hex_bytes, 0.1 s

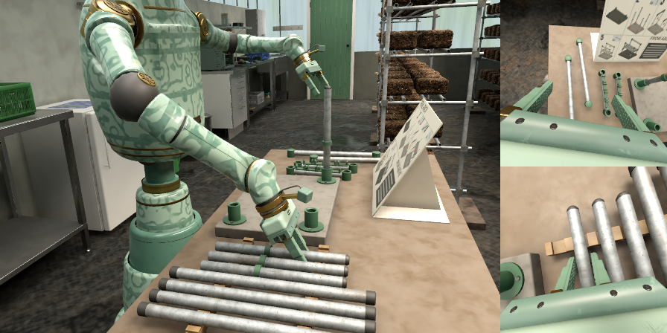R 96 462 784, 47 87 -13, -29 0 -96, 28. L 269 206 1579, 50 81 -31, -52 0 -85, 110. Base. Camera 483, -1 30 95, 100 4 0

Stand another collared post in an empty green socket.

800800800800800800FF7800800800800800800000800800800
